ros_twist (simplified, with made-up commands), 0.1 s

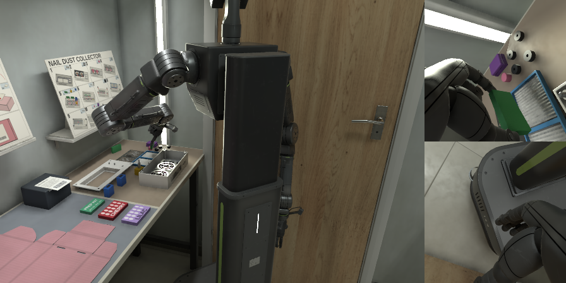R 0 -291 474, 29 -49 -82, -41 71 -57, 81, tips 13 -10 103, 18 89 104, 3 90 105, -11 90 102, -24 88 86. L 483 147 854, 20 41 -89, -88 48 2, 37, tips 13 -5 105, 12 -72 105, 5 -37 54, -8 -35 48, -18 -34 44. Base. Camera -882 588 1400, 81 -46 -36, -48 -88 2

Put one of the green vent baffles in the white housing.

right_twist: {linear: {x: 0.000, y: 0.000, z: 0.000}, angular: {x: 0.00, y: 0.00, z: 0.00}}
right_gripper: {position: 0.081}
right_thumb: {thumb_x: 0.000, thumb_y: 0.000, thumb_z: 0.000}
right_index: {index_x: 0.000, index_y: 0.000, index_z: 0.000}
right_middle: {middle_x: 0.000, middle_y: 0.000, middle_z: 0.000}
right_ring: {ring_x: 0.000, ring_y: 0.000, ring_z: 0.000}
right_little: {little_x: 0.000, little_y: 0.000, little_z: 0.000}
left_twist: {linear: {x: -0.216, y: 0.001, z: 0.032}, angular: {x: 0.13, y: 0.00, z: -0.24}}
left_gripper: {position: 0.021}
left_thumb: {thumb_x: 0.000, thumb_y: 0.000, thumb_z: 0.000}
left_index: {index_x: 0.000, index_y: 0.000, index_z: 0.000}
left_middle: {middle_x: 0.000, middle_y: 0.000, middle_z: 0.000}
left_ring: {ring_x: 0.000, ring_y: 0.000, ring_z: 0.000}
left_little: {little_x: 0.000, little_y: 0.000, little_z: 0.000}
cmd_vel: {linear: {x: 0.000, y: 0.000}, angular: {z: 0.00}}
